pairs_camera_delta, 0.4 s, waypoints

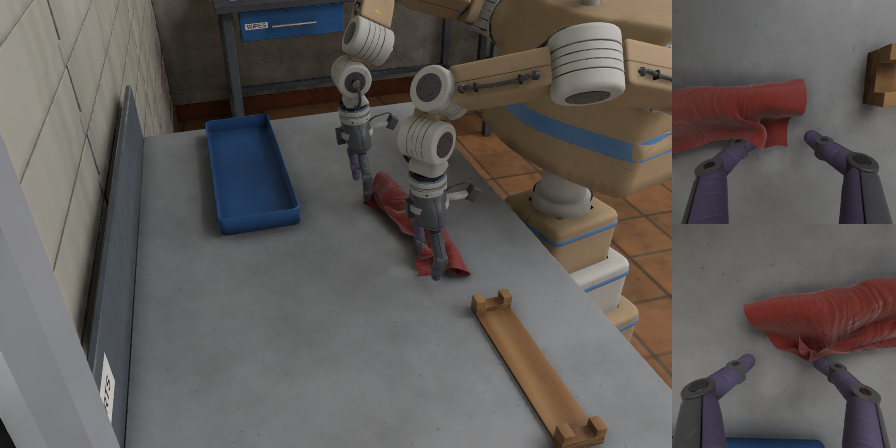R 53 -85 1277, 11 81 57, 23 54 -81, 67, tips 0 -42 146, 0 42 147. L 161 64 1054, 10 81 57, 23 54 -81, 46, tips 0 32 146, 0 -31 146. Base. Camera 679, -4 -83 -56

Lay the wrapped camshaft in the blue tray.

R: position x=-2 y=-21 z=-28 rotation rx=-1.1 ry=-7.0 rz=-4.0 grip=-1 thumb thumb_x=+0 thumb_y=+0 thumb_z=+0 | L: position x=+2 y=-28 z=-65 rotation rx=-1.5 ry=-4.2 rz=+3.1 grip=-1 index index_x=+0 index_y=+0 index_z=+0
